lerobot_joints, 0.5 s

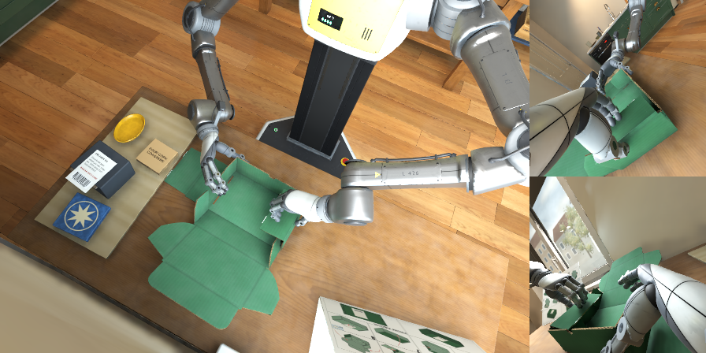R joints 3 40 -43 106 9 5 89, 525 -109 73, 14 94 -30, 97 -6 24, 104, tips 8 -14 131, 25 117 133, 7 117 134, -11 118 129. L joints 80 53 -103 111 97 -17 -36, 572 84 85, 15 -9 -98, 6 99 -8, 41, tips 14 -23 134, 24 -81 133, 5 -79 134, -11 -75 131. Torso joints 753. Base. Camera 952 109 989, -45 -14 -88, -44 89 9
{"right_j1.pos": 2.7, "right_j2.pos": 40.0, "right_j3.pos": -42.7, "right_j4.pos": 105.6, "right_j5.pos": 9.3, "right_j6.pos": 5.4, "right_j7.pos": 89.1, "right_grip.pos": 100, "right_thumb_x.pos": 8.3, "right_thumb_y.pos": -14.0, "right_thumb_z.pos": 130.5, "right_index_x.pos": 24.7, "right_index_y.pos": 116.7, "right_index_z.pos": 132.6, "right_middle_x.pos": 6.9, "right_middle_y.pos": 117.0, "right_middle_z.pos": 133.5, "right_ring_x.pos": -11.3, "right_ring_y.pos": 117.5, "right_ring_z.pos": 129.3, "left_j1.pos": 79.5, "left_j2.pos": 53.4, "left_j3.pos": -103.3, "left_j4.pos": 110.7, "left_j5.pos": 97.2, "left_j6.pos": -16.9, "left_j7.pos": -35.9, "left_grip.pos": 39, "left_thumb_x.pos": 14.0, "left_thumb_y.pos": -22.7, "left_thumb_z.pos": 134.1, "left_index_x.pos": 23.9, "left_index_y.pos": -80.7, "left_index_z.pos": 133.0, "left_middle_x.pos": 5.4, "left_middle_y.pos": -78.8, "left_middle_z.pos": 134.2, "left_ring_x.pos": -11.0, "left_ring_y.pos": -74.9, "left_ring_z.pos": 131.3, "t1.pos": 752.8, "forward.pos": 0.0, "left.pos": 0.0, "turn_left.pos": 0.0}

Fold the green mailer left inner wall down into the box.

{"right_j1.pos": 2.4, "right_j2.pos": 40.1, "right_j3.pos": -42.5, "right_j4.pos": 105.8, "right_j5.pos": 8.7, "right_j6.pos": 5.5, "right_j7.pos": 89.5, "right_grip.pos": 100, "right_thumb_x.pos": 8.4, "right_thumb_y.pos": -14.8, "right_thumb_z.pos": 130.5, "right_index_x.pos": 24.6, "right_index_y.pos": 116.4, "right_index_z.pos": 132.3, "right_middle_x.pos": 6.9, "right_middle_y.pos": 117.2, "right_middle_z.pos": 133.5, "right_ring_x.pos": -11.3, "right_ring_y.pos": 117.7, "right_ring_z.pos": 129.2, "left_j1.pos": 80.9, "left_j2.pos": 53.0, "left_j3.pos": -104.9, "left_j4.pos": 111.0, "left_j5.pos": 95.9, "left_j6.pos": -16.5, "left_j7.pos": -33.8, "left_grip.pos": 21, "left_thumb_x.pos": 15.2, "left_thumb_y.pos": -38.7, "left_thumb_z.pos": 130.8, "left_index_x.pos": 24.5, "left_index_y.pos": -70.3, "left_index_z.pos": 134.1, "left_middle_x.pos": 6.5, "left_middle_y.pos": -75.8, "left_middle_z.pos": 134.5, "left_ring_x.pos": -11.0, "left_ring_y.pos": -75.7, "left_ring_z.pos": 131.3, "t1.pos": 751.7, "forward.pos": 0.2, "left.pos": 0.1, "turn_left.pos": 0.0}
